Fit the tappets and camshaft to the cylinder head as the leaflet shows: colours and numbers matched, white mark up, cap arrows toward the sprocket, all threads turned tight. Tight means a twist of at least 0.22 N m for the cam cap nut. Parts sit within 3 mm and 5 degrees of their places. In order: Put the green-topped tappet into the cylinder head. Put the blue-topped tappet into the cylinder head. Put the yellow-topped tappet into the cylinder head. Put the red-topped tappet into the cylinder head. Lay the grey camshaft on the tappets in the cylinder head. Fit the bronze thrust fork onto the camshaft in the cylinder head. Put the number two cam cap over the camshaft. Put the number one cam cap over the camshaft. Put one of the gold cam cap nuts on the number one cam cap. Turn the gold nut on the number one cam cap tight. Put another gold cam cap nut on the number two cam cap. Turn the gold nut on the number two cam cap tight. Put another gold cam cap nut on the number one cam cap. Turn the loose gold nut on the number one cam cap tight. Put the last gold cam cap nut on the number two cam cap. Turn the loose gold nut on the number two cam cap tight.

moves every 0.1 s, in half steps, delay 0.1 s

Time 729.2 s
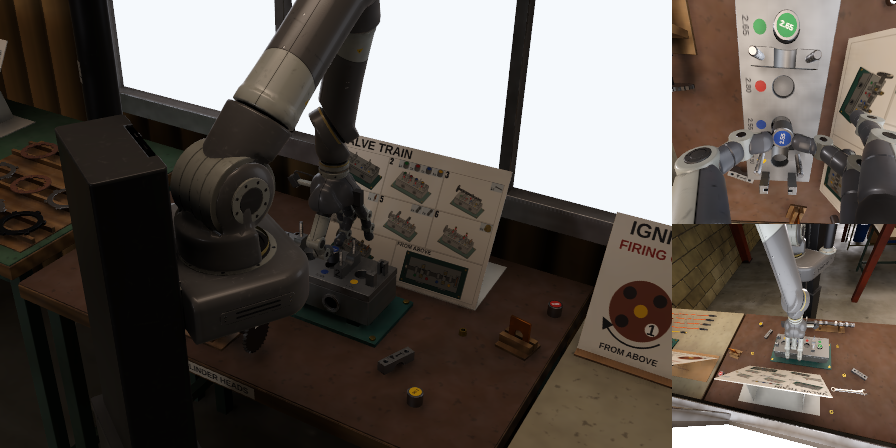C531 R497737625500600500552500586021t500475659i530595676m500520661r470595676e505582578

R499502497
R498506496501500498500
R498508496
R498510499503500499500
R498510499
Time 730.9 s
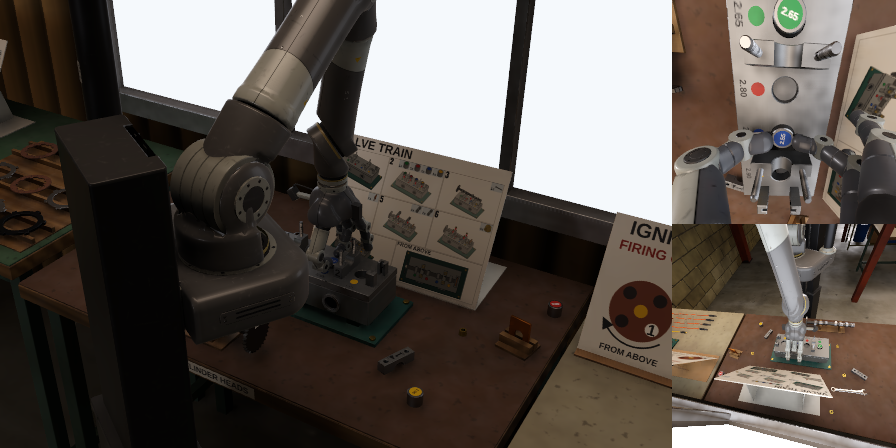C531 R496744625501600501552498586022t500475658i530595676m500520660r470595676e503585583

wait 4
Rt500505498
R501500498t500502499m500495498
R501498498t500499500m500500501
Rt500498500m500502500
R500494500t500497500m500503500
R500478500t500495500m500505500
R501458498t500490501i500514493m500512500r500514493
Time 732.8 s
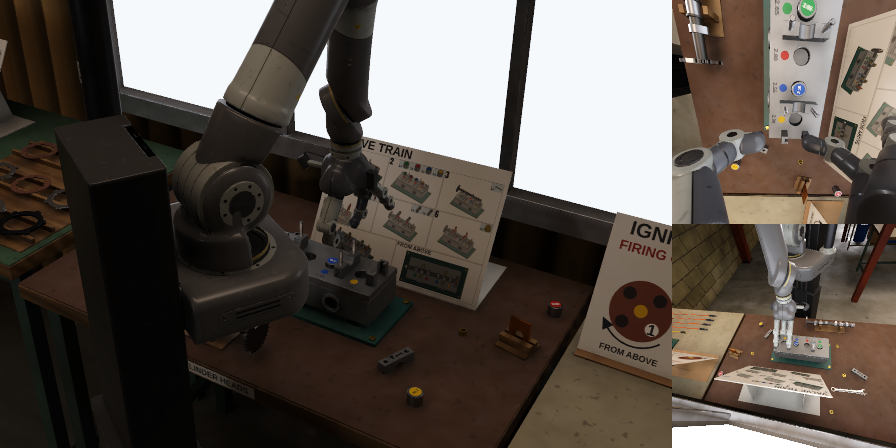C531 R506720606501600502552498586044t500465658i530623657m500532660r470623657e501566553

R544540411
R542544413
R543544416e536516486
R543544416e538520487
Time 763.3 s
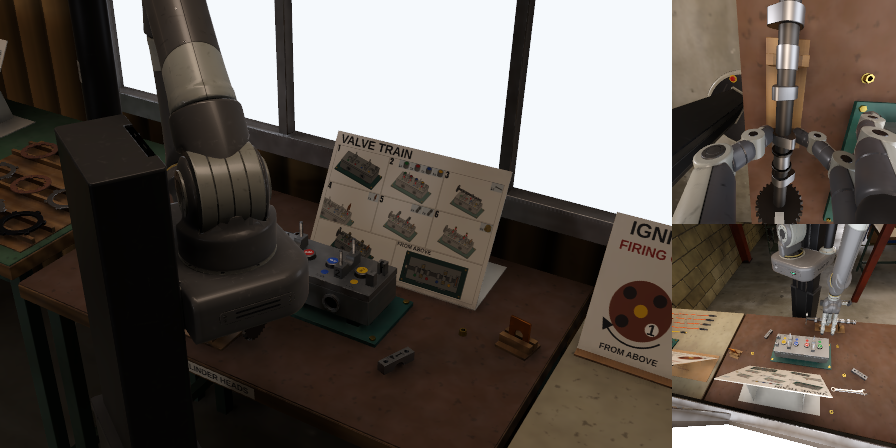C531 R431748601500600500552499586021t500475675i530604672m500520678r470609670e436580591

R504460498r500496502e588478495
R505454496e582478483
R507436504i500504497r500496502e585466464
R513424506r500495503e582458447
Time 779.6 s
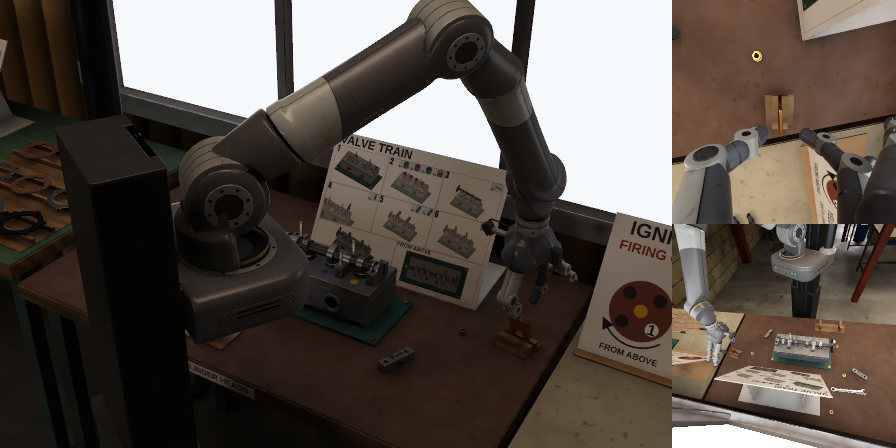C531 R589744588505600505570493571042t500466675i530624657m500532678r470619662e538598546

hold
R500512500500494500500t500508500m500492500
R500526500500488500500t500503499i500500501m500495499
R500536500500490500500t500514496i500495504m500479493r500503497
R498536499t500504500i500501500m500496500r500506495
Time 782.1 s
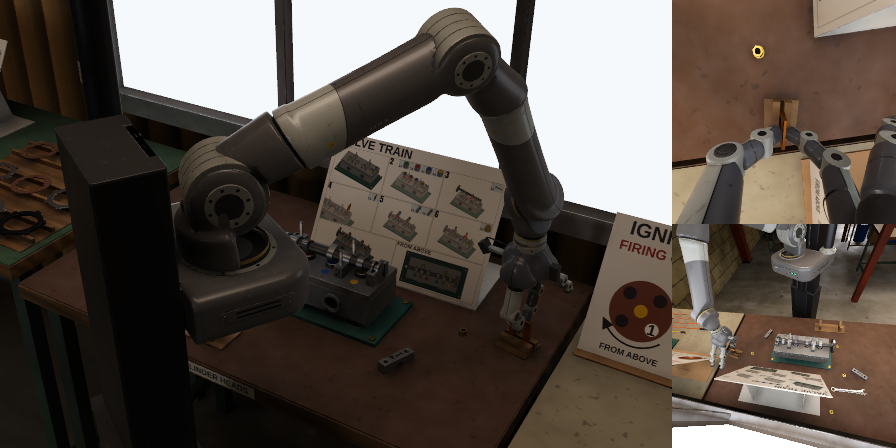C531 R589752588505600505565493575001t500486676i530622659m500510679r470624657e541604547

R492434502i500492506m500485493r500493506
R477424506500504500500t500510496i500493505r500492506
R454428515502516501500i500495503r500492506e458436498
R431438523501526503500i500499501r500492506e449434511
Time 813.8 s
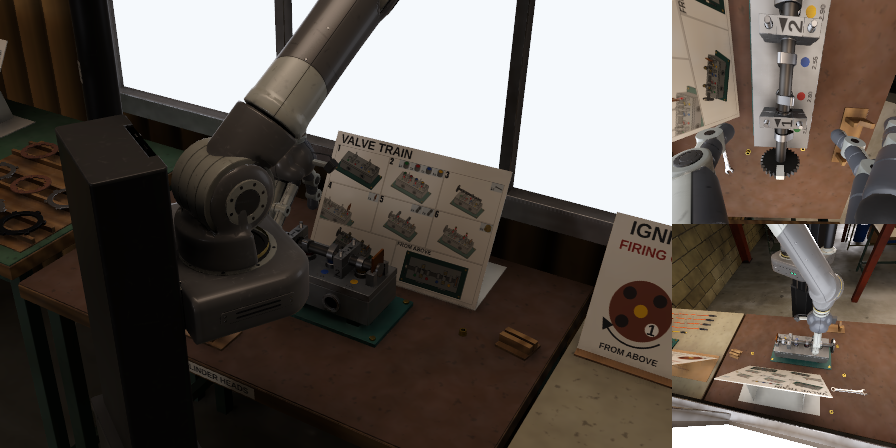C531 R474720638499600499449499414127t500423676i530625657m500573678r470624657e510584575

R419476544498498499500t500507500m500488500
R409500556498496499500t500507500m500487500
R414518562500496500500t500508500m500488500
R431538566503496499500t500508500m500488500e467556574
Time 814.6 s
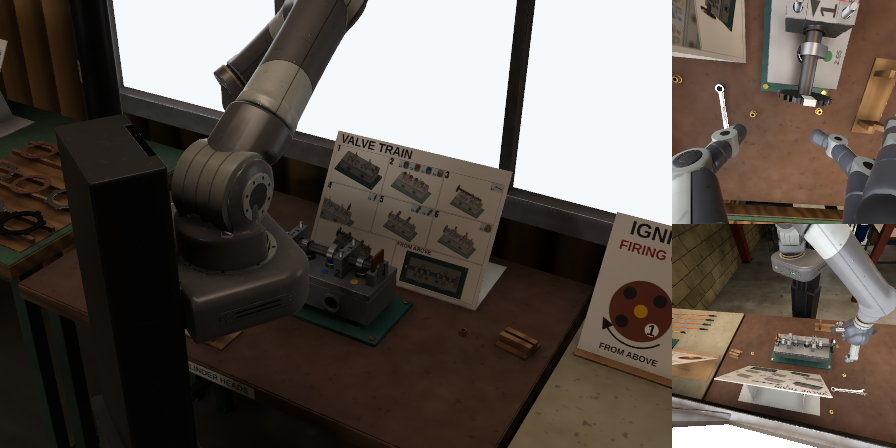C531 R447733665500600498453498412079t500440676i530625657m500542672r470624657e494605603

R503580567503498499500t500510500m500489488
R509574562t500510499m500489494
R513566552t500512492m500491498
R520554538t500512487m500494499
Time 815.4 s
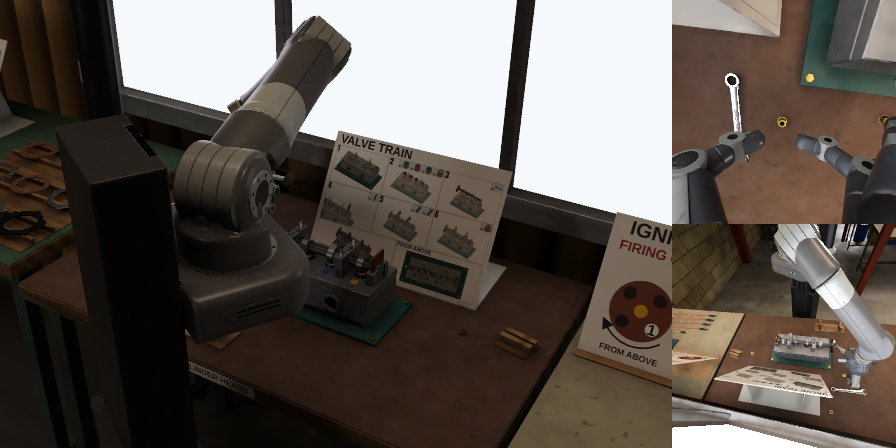C531 R451758682500600499455499411033t500468657i530625657m500524660r470624657e489629614

R501516498t500505500
R501510498t500505501
R501506498t500504500i500499501m500497499r500499501
R500504500t500500501i500500501m500499500r500501500
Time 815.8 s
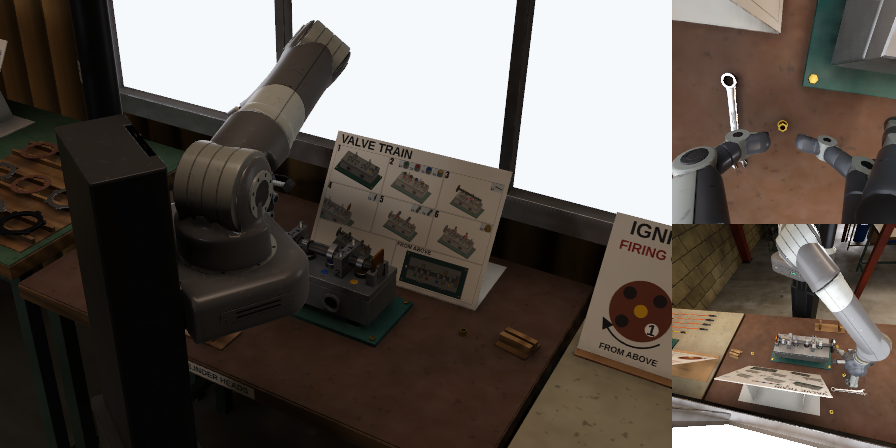C531 R451760682500600500455500411026t500473658i530624657m500523660r470624657e489630614

Rt500501500m500498499r500500501
Rt500501500m500501500r500500499
Rr500499500
Ri500501499r500501499
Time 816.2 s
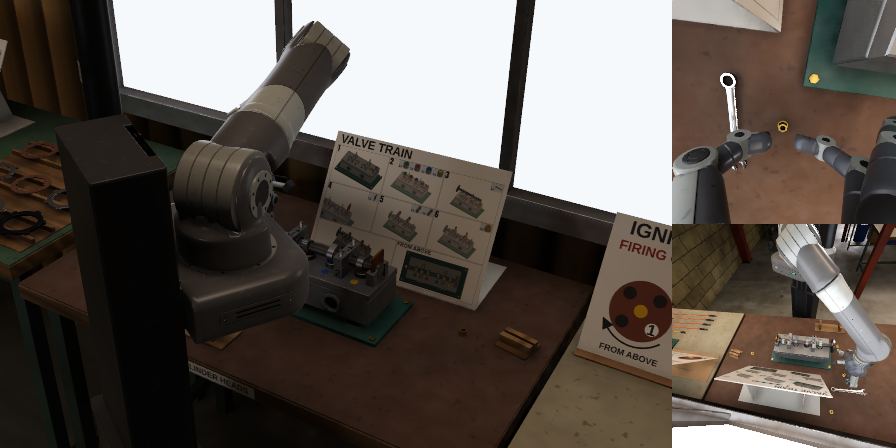C531 R451761682500600500455500411026t500473658i530624658m500523660r470624657e489630614

hold
R500504500
R500516500
R498528499
R498534499502500501500
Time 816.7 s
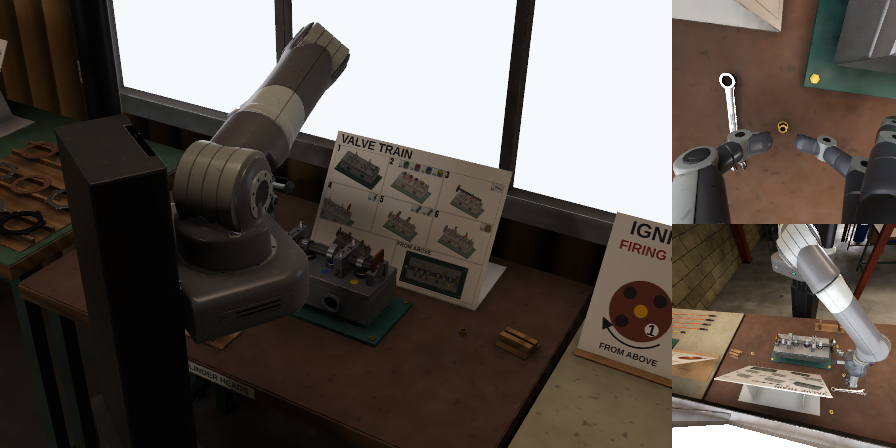C531 R451764682500600500455500411026t500474658i530623658m500523660r470625657e488633615

R497532501
R498526499
R498518499
R500508500e506510499
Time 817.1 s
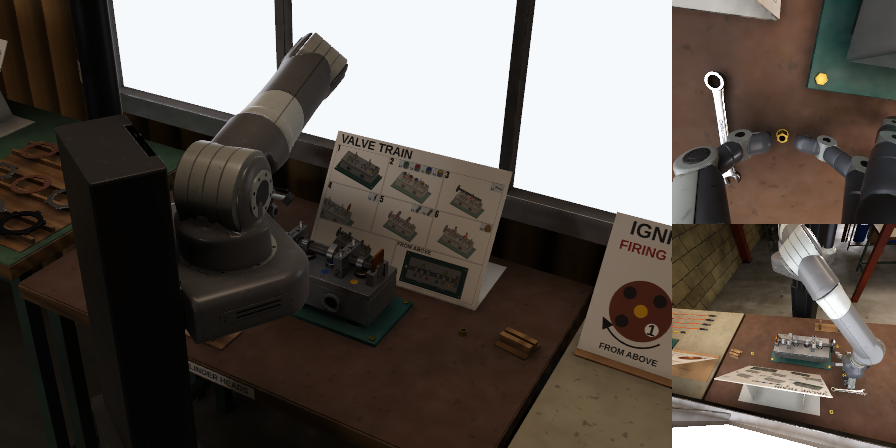C531 R451770682500600500455500411026t500474658i530623658m500523660r470625657e487637616

hold
hold
hold
Rt500505500m500495500
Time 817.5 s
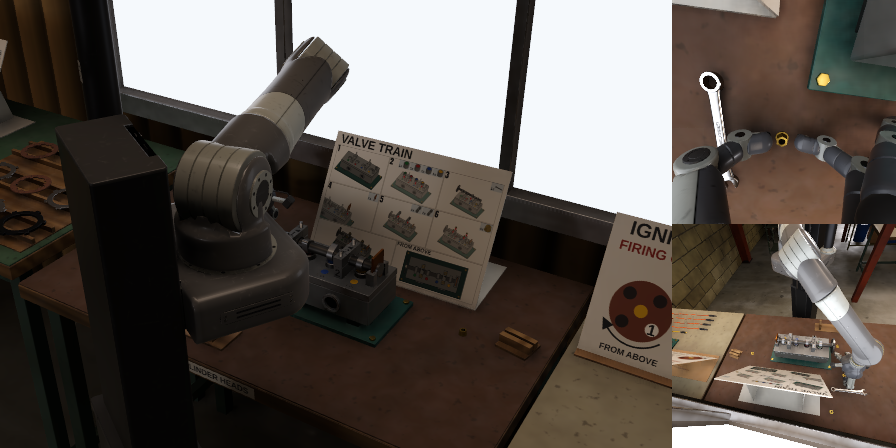C531 R451770682500600500455500411026t500474658i530623658m500523660r470625657e488638615

hold
Rt500505500
Rt500504500m500495500
Rt500503500m500495500
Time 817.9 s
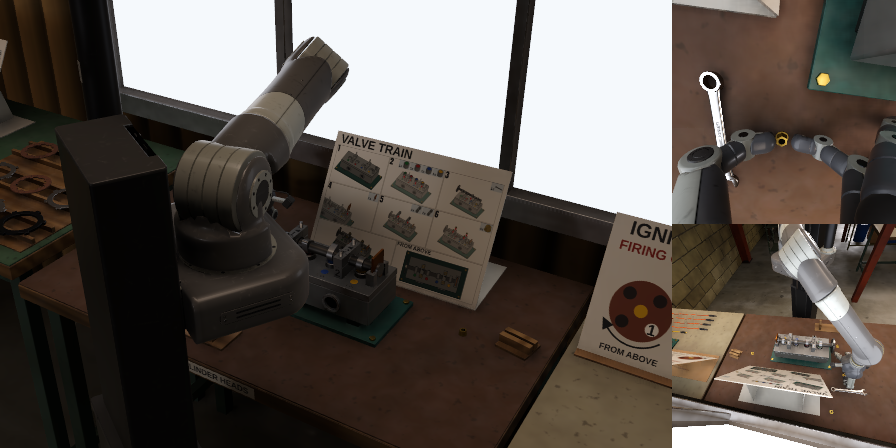C531 R451770682500600500455500411016t500479658i530623658m500518660r470625657e488638615

Rt500503500
Rt500504500m500495500
Rt500504500m500495500
Rt500504499
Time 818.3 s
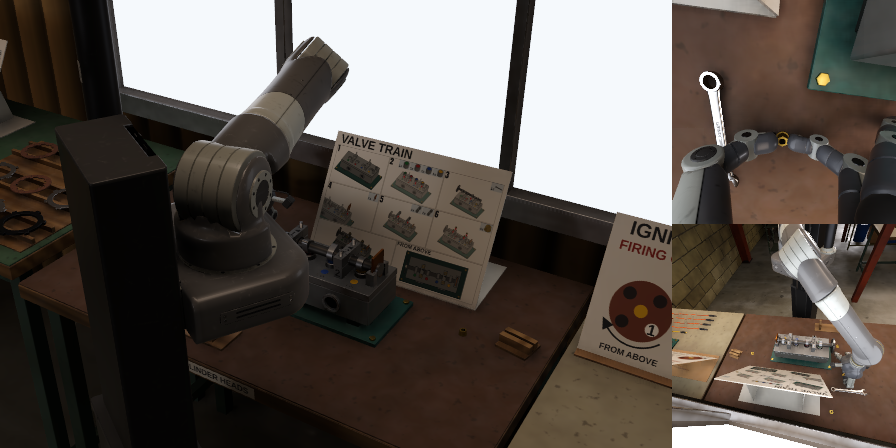C531 R451770682500600500455500411007t500482659i530623658m500513660r470625657e488638615

Rt500500499i500501499m500498499r500499501
Rt500502498i500497502m500496497r500494505
Ri500494505r500493506
R500496500t500503499i500494505m500495498r500492506
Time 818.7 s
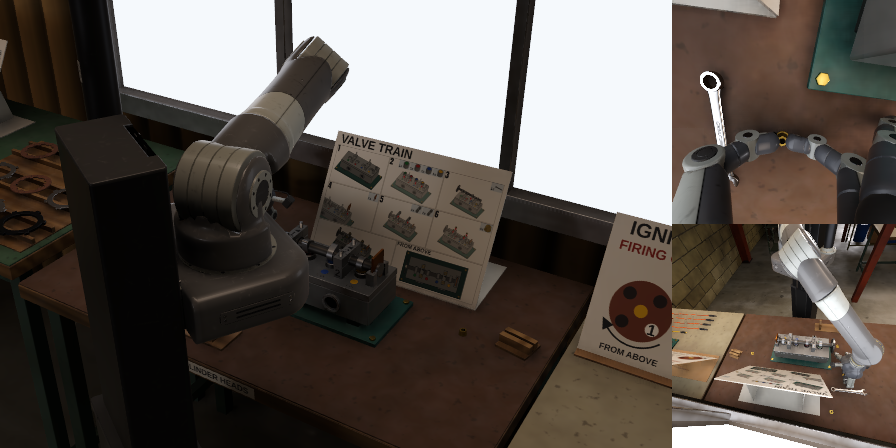C531 R451770682500600500455500411006t500482658i530617664m500512659r470619661e488638615

R500480500t500503499i500497503r500492506
R501458498i500498502r500492506
R503434492t500504498i500497502m500494497r500492505
R501424484499504502500i500496503r500492505
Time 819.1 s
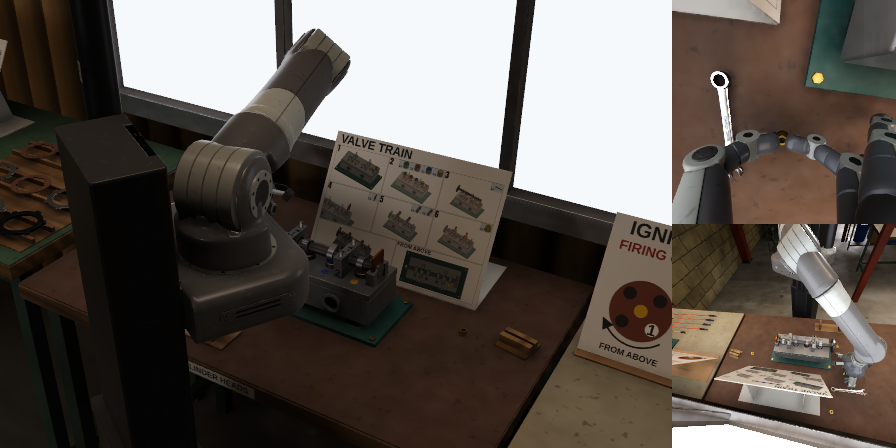C531 R451759681500600501455501411006t500483658i530612668m500511660r470609668e489631614

R500424478499514502500i500496503r500492505
R499432473498526499500i500498501r500492505
R500438468498536499500r500492505
R500444464497544501500r500492504
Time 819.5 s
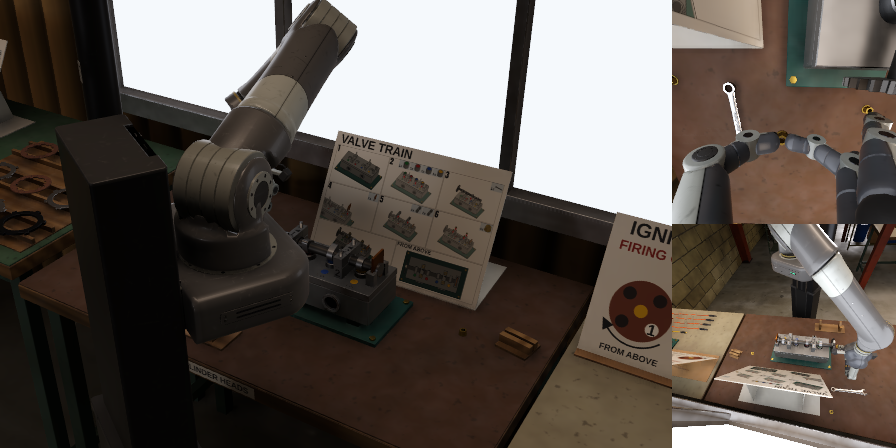C531 R451745675500600501436500423006t500483658i530608670m500511660r470600674e492616609

R501448462499550502500i500496502e511448473
R501450460500558500500e510446471
R500450457497566501500i500494503r500498501
R505450457497570501500i500494503r500498501
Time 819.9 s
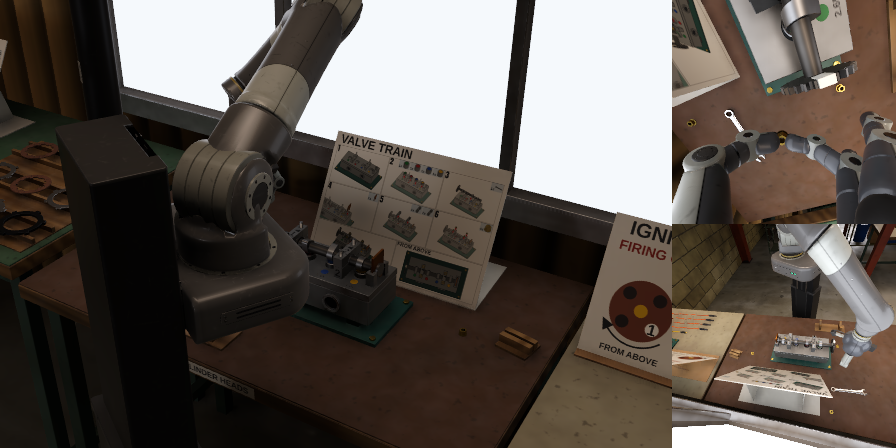C531 R451733666500600501408500460006t500483658i530603673m500511660r470596676e494603602

R509452458497576501500
R515454457497580501500i500495502
R525456456497582501500
R534462458498582499500i500496502
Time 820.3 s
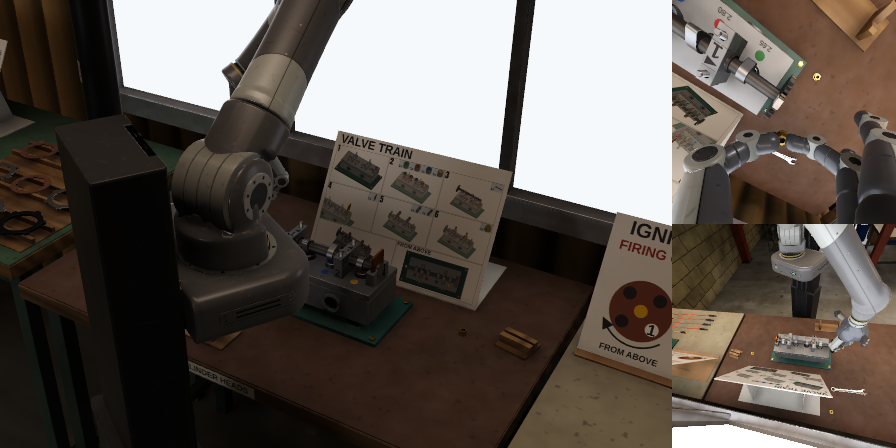C531 R454724657500600500401500513006t500483658i530597675m500511660r470595676e493590594

R540468459498578499500
R545474463499574502500
R551480467499568502500
R557486469497560501500
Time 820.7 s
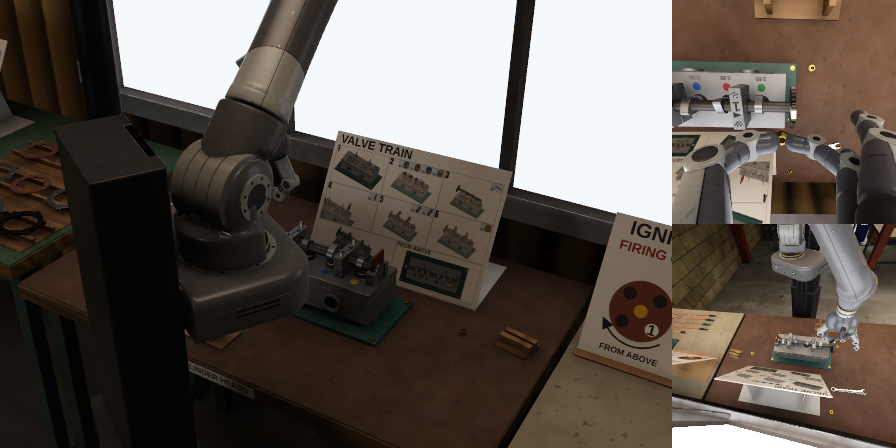C531 R465718648500600500427499569006t500483658i530595676m500511660r470595676e493580584

R557492473498552499500
R559494477500546500500
R554498481500540500500
R543504486498534499500
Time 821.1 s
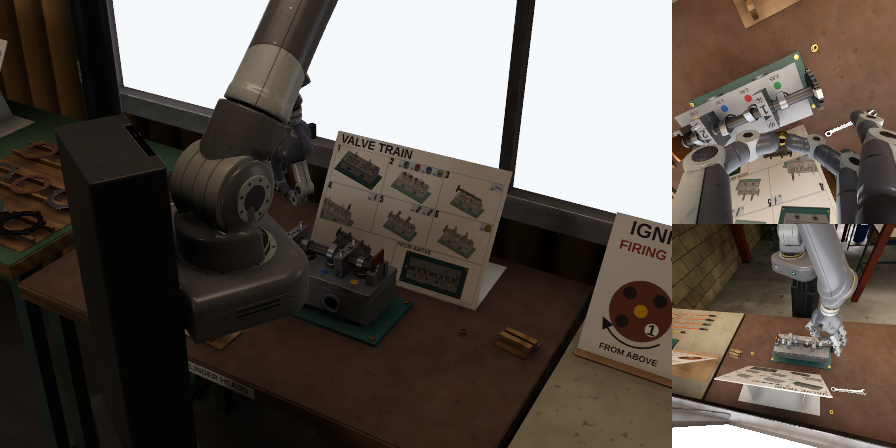C531 R476717644500600500452500588006t500483658i530595676m500511660r470595676e495576578

R522514493497518501500
R506520499
R500520500
R498516499501500498500
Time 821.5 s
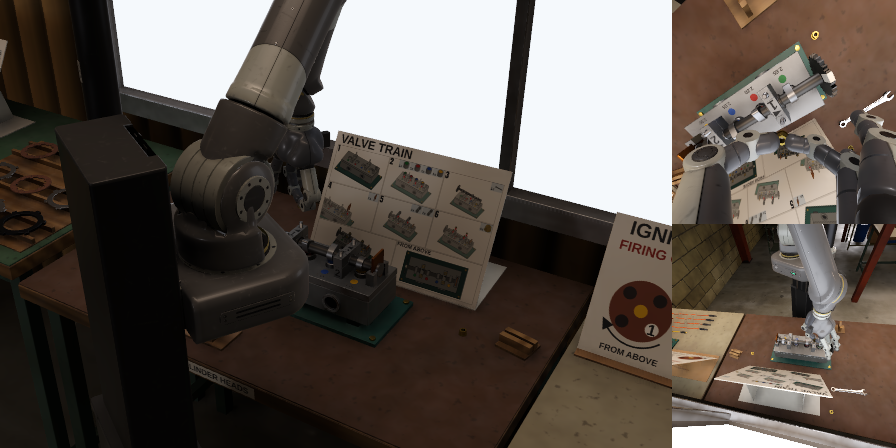C531 R479721643499600499459500591006t500483658i530595676m500511660r470595676e496578580

R500510500
R500508500
hold
R500502500
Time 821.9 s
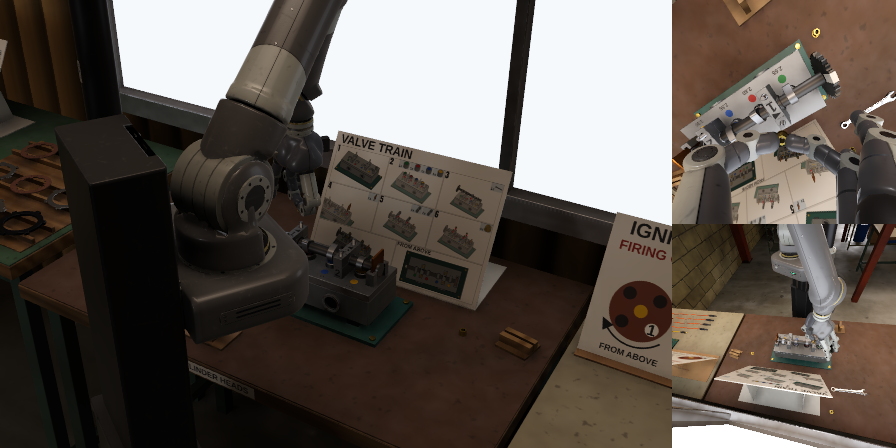C531 R479723643500600500460500592006t500483658i530595676m500511660r470595676e495579581

hold
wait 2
R500504500e508504498
R498508499
R499510497
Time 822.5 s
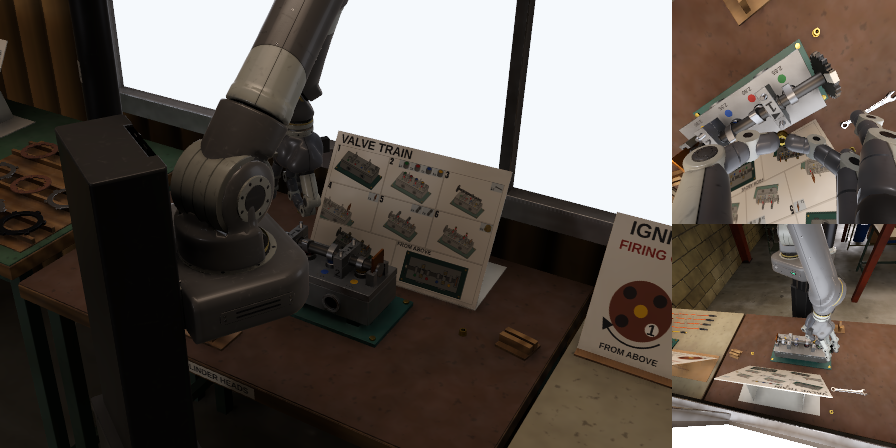C531 R479724643500600500460500591006t500483658i530595676m500511660r470595676e496580581

R501510498
R500510500502500501500
R500512500
R499512497
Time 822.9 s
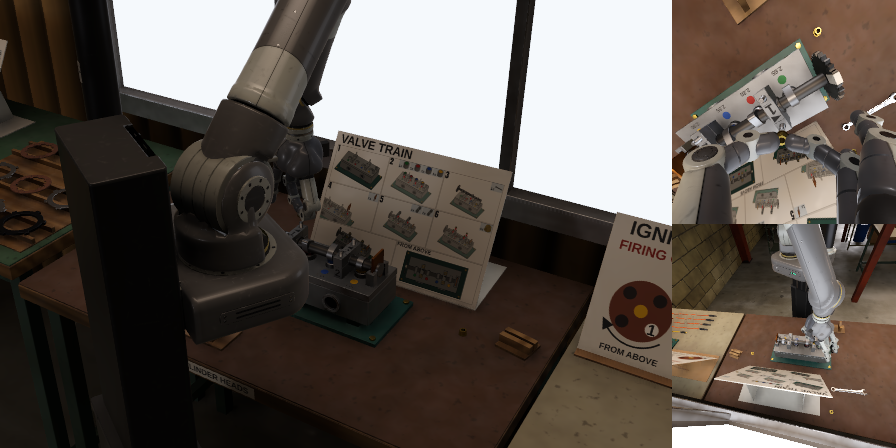C531 R479726643500600500460500591006t500483658i530595676m500511660r470595676e497581582

R498510499
R498510499
R501512498
R501512498
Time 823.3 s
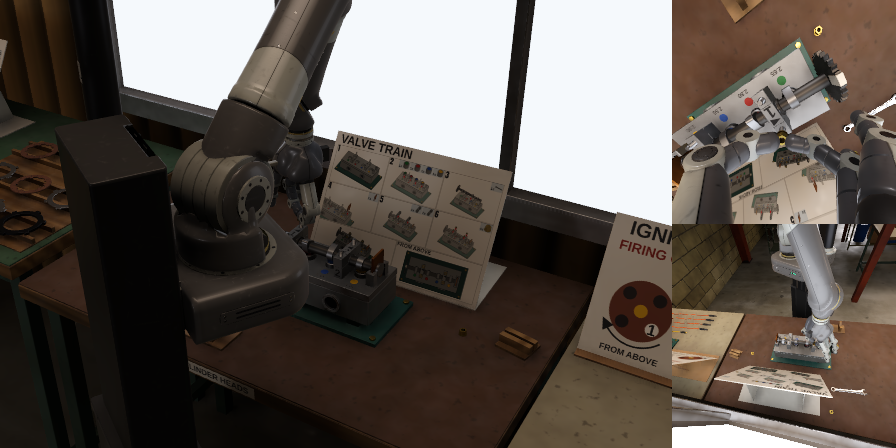C531 R479729643500600500459500591006t500483658i530595676m500511660r470595676e497582584

R500510500
R500510500
R500510500
R500508500
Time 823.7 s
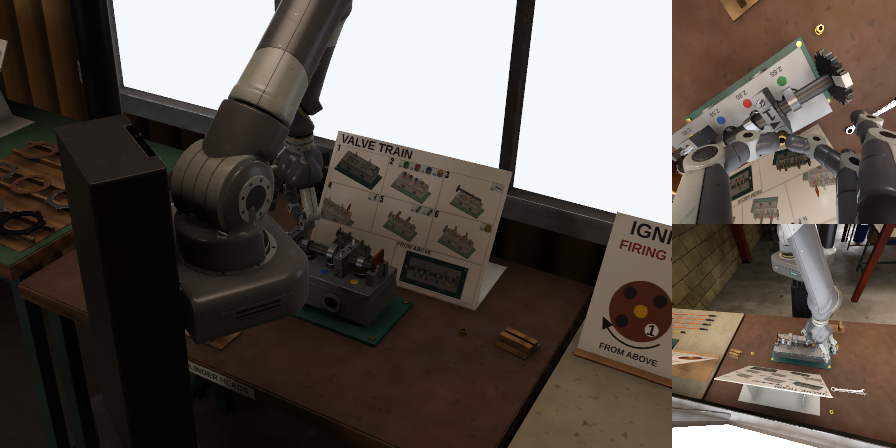C531 R479731643500600500460500592006t500483658i530595676m500511660r470595676e497583585

R500500500
hold
hold
hold
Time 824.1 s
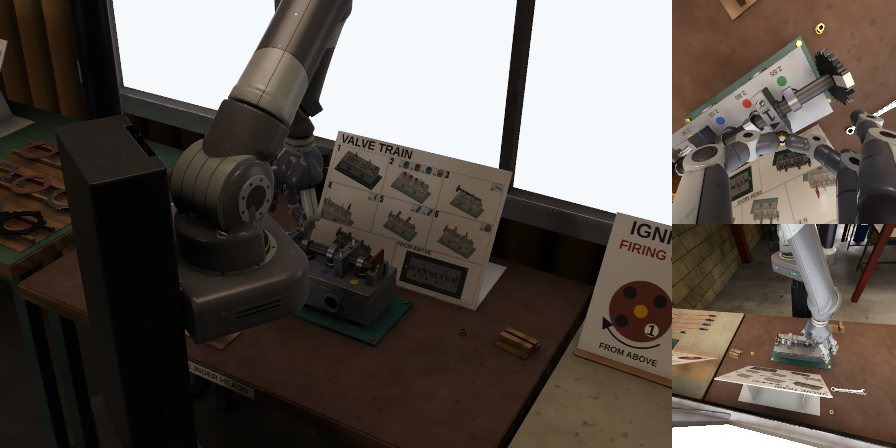C531 R479731643500600500460500591006t500483658i530595676m500512660r470595676e497583585

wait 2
R502500501500546500500t500505498m500493496
R502500501500594500500m500491495
R503500499500610500500t500506498
R503500499500612500500i500499500
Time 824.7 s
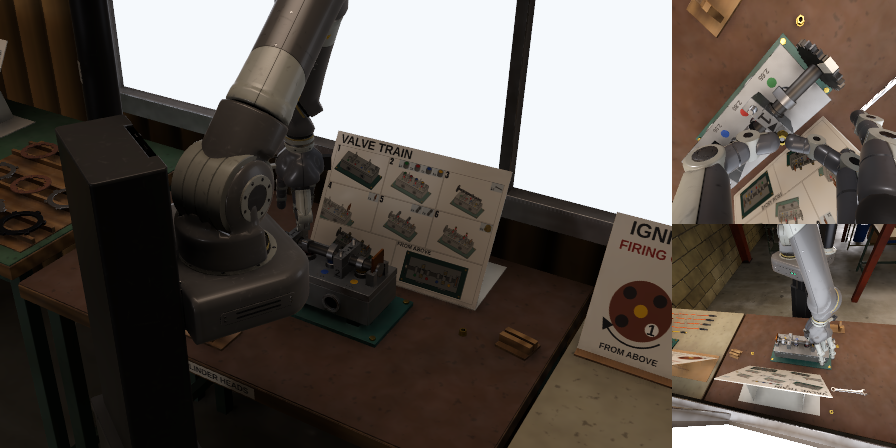C531 R479731643500600500504500600006t500483658i530595676m500511660r470595676e491581586

R503500499500612500500
R501500498500610500500
R502500497500610500500
R502502497500610500500
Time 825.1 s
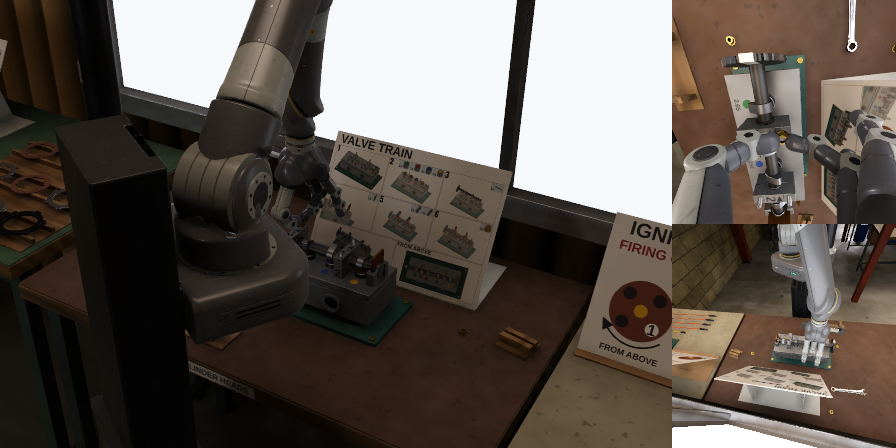C531 R480731643499600500578500562005t500483658i530594676m500512660r470595676e483579588

R501502496500610500500
R501502496498602499500
R499500497498562499500
R499500497500520500500e500500500
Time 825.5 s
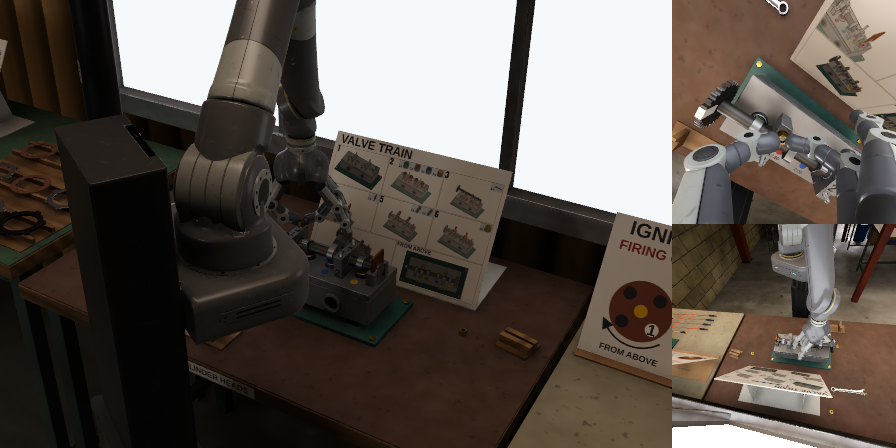C531 R480731642500600500599500487005t500483658i530594676m500512660r470595676e475578590

hold
hold
R499502497498502499500t500504498m500492496
R499502497500496500500t500501499m500497498
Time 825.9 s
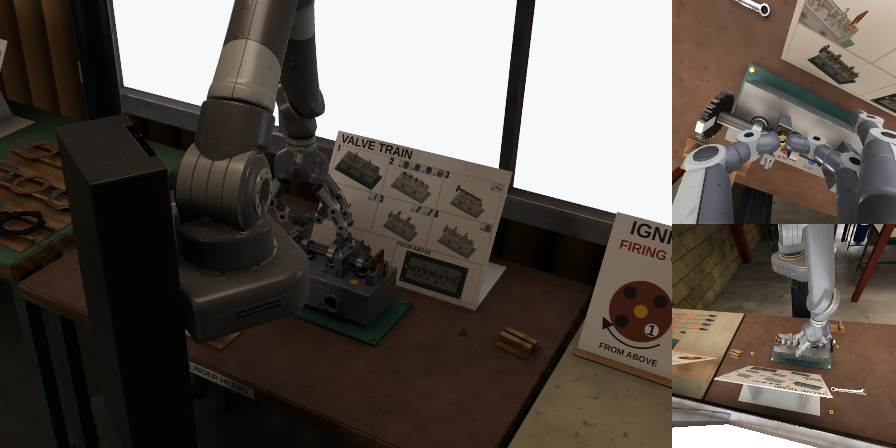C531 R480731642500600500599500485005t500483658i530594676m500512660r470595676e475578590

R498502499501462503500t500499500m500501500
R498504499498426506500t500498500m500502500
R499504502498410506500t500496500m500503500
R499502504500406507500t500495500m500504500
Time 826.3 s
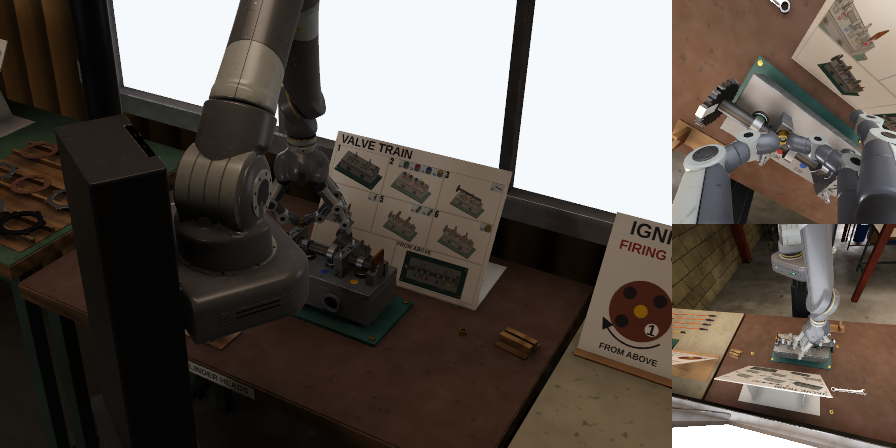C531 R480732642497600499595503530009t500481658i530594676m500514660r470595676e483580589

R498500503497406508500
R500500500496406507500t500499500
R501500503495406504500i500509496m500502500r500509496
R499500502493408503500i500517491m500501500r500517491
